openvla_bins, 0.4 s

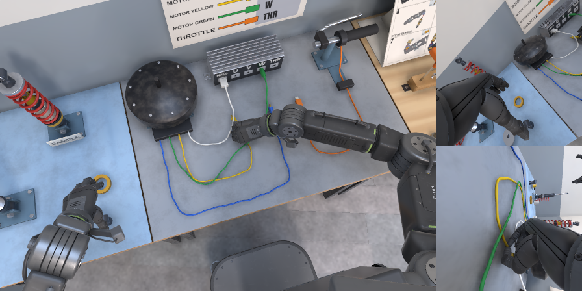R 67 -45 967, -27 -22 94, -87 47 -14, 0, tips 14 31 91, 16 44 92, 6 37 60, -8 34 54, -18 33 49. L -252 131 679, 3 34 94, 28 90 -33, 81, tips 13 10 103, 18 -89 104, 3 -90 105, -11 -90 102, -24 -88 86. Base. Camera 1678, -3 -34 -94

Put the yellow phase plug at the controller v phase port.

150 113 122 128 128 128 0 128 125 129 128 130 129 128 128 125 128 128 126 128 128 126 128 128 128 128 128 128 255 128 128 128 128 128 128 128 128 128 128 128 128 128 128 128 128 128 128
